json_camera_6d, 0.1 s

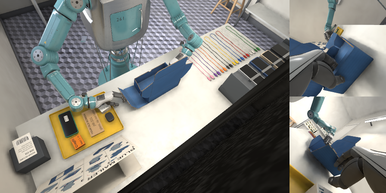R -136 30 942, 63 33 71, 73 -57 -38, 31, tips 15 24 125, 21 70 125, 4 70 126. L 172 -137 1051, -7 74 67, 80 -36 48, 3, tips 15 -36 124, 22 -54 125, 4 -55 127. Base. Camera 890, 6 -49 -87
{"right": {"position": [-0.136, 0.030, 0.942], "rotation": [-0.277, -0.754, 0.596, 0.730, -0.568, -0.380], "gripper": 0.031, "thumb": [0.015, 0.024, 0.125], "index": [0.021, 0.070, 0.125], "middle": [0.004, 0.070, 0.126]}, "left": {"position": [0.172, -0.137, 1.051], "rotation": [-0.601, -0.569, 0.561, 0.796, -0.365, 0.483], "gripper": 0.003, "thumb": [0.015, -0.036, 0.124], "index": [0.022, -0.054, 0.125], "middle": [0.004, -0.055, 0.127]}, "base": [0.000, 0.000, 0.000]}

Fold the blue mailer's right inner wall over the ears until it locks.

{"right": {"position": [-0.118, 0.018, 0.936], "rotation": [-0.308, -0.740, 0.598, 0.709, -0.598, -0.375], "gripper": 0.051, "thumb": [0.015, 0.014, 0.125], "index": [0.021, 0.080, 0.125], "middle": [0.004, 0.081, 0.126]}, "left": {"position": [0.172, -0.137, 1.051], "rotation": [-0.601, -0.569, 0.561, 0.796, -0.364, 0.484], "gripper": 0.000, "thumb": [0.021, -0.064, 0.111], "index": [0.019, -0.035, 0.115], "middle": [0.004, -0.045, 0.122]}, "base": [0.000, 0.000, 0.000]}
